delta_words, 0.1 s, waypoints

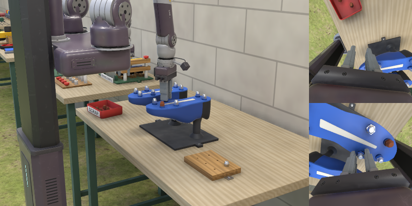R 42 451 1531, 0 100 0, -44 0 -90, 25. L -137 408 1761, 0 100 -1, 100 0 6, 30. Base. Camera 641, 0 30 95, 100 1 0

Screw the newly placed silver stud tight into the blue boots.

R up 1 ccw 31 B500500500
